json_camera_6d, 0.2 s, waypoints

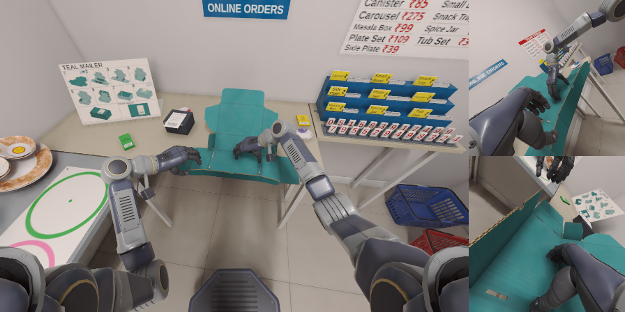R 61 13 779, 1 55 84, -97 -19 14, 90, tips 14 -7 124, 20 98 125, 4 98 125, -13 99 122, -28 99 105. L -156 42 631, 34 34 88, -73 68 2, 44, tips 15 -18 124, 21 -76 125, 4 -77 125, -12 -77 122, -27 -78 109. Base. Head 0 50. Camera 1470, 0 -64 -77
{"right": {"position": [0.061, 0.013, 0.779], "rotation": [-0.231, 0.815, -0.532, -0.973, -0.187, 0.136], "gripper": 0.090, "thumb": [0.014, -0.007, 0.124], "index": [0.020, 0.098, 0.125], "middle": [0.004, 0.098, 0.125], "ring": [-0.013, 0.099, 0.122], "little": [-0.028, 0.099, 0.105]}, "left": {"position": [-0.156, 0.042, 0.631], "rotation": [0.594, 0.647, -0.478, -0.730, 0.684, 0.019], "gripper": 0.044, "thumb": [0.015, -0.018, 0.124], "index": [0.021, -0.076, 0.125], "middle": [0.004, -0.077, 0.125], "ring": [-0.012, -0.077, 0.122], "little": [-0.027, -0.078, 0.109]}, "base": [0.000, 0.000, 0.000], "head": [-0.002, 0.874]}

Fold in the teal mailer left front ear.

{"right": {"position": [0.063, 0.026, 0.791], "rotation": [-0.227, 0.809, -0.542, -0.974, -0.175, 0.146], "gripper": 0.086, "thumb": [0.015, -0.003, 0.125], "index": [0.021, 0.097, 0.126], "middle": [0.004, 0.098, 0.125], "ring": [-0.012, 0.099, 0.122], "little": [-0.028, 0.099, 0.106]}, "left": {"position": [-0.156, 0.054, 0.674], "rotation": [0.593, 0.646, -0.480, -0.730, 0.684, 0.018], "gripper": 0.044, "thumb": [0.015, -0.018, 0.124], "index": [0.021, -0.076, 0.125], "middle": [0.004, -0.077, 0.125], "ring": [-0.012, -0.077, 0.122], "little": [-0.027, -0.079, 0.109]}, "base": [0.000, 0.000, 0.000], "head": [-0.001, 0.874]}
